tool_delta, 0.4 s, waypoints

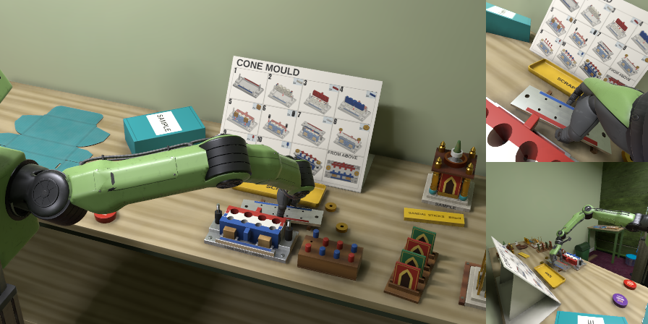R 106 1157 1435, -18 98 4, 22 0 98, 36, tips 15 12 124, 15 84 126, 7 43 74, -10 40 66. Base. Camera 1180, 0 57 82, 100 -1 0

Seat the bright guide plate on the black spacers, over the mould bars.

R500500500500500500482t501516498i501482498m500500497r500500498 B500500500
